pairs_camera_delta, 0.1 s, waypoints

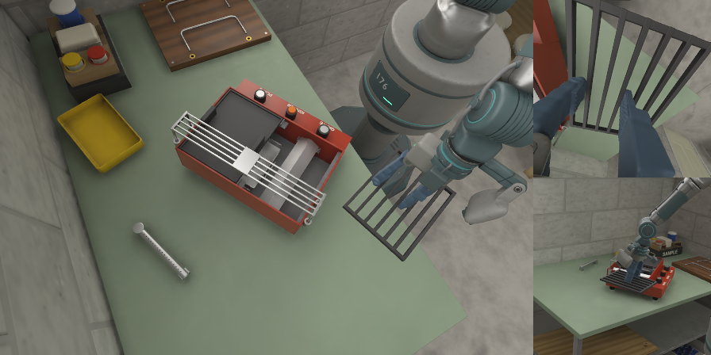R 284 46 617, -20 54 82, 71 65 -26, 55. Base. Camera 714, 7 -39 -92

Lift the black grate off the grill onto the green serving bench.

position x=-5 y=+55 z=+5 rotation rx=-0.3 ry=-0.8 rz=-1.8 grip=-9 | base forward=+0 left=+0 turn_left=+0.0
